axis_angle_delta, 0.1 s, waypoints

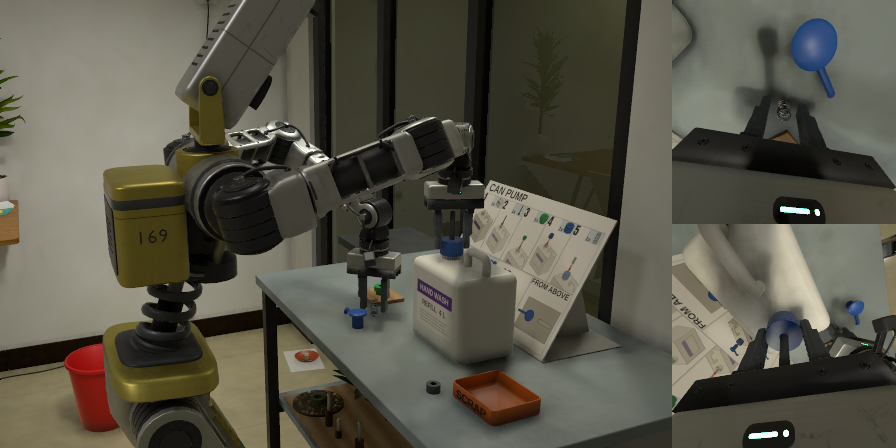R 528 24 202, 0 0 -100, -95 30 0, 46. L 433 185 26, 0 0 -100, -71 70 0, 37. Base. Camera -209 -1184 612, 36 90 -26, 93 -38 -1

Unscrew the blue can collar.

right position: 0.0 0.0 0.2; rotation: 0.02 0.00 1.00 16.5; gripper: 3.6
left position: 0.0 0.0 2.0; rotation: 0.04 0.42 0.91 0.4
base: 0.0 0.0 0.0
